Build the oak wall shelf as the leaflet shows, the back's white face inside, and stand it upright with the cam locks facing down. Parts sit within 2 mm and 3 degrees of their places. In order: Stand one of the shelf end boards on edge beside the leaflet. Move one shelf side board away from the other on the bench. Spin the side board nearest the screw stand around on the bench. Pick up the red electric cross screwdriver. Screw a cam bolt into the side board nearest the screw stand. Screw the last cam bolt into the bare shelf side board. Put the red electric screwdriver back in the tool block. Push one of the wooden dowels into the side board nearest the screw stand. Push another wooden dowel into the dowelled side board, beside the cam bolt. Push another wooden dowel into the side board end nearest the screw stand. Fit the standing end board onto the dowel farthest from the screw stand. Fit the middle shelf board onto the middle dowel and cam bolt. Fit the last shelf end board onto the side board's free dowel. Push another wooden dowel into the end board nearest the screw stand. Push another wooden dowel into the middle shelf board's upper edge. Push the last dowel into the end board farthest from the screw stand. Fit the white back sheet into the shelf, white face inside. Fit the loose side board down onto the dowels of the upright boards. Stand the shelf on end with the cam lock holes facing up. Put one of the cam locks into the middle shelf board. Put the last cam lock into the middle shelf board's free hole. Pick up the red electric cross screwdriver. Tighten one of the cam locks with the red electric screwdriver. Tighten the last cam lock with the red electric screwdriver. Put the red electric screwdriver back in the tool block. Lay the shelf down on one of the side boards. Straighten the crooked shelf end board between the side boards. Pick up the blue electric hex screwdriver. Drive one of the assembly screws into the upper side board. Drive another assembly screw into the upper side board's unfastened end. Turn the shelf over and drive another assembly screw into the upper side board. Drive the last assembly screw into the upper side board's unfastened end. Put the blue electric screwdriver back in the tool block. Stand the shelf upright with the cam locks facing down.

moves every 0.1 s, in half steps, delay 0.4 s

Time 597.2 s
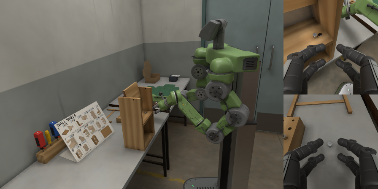C521 R464704670428562530539500592028t519478646i518522647m482522647r482478646e571650608 L516653566457561566584500554021t519519647i518482647m482481647r482519647e594661489

R490500503t500503499i500495499m500495499r500504499
R478504505500502500500t500506498i500491497m500491497r500508497
R470506509t500501500i500498500m500499500r500501500
R469506511t500502500i500496499m500496499r500504500
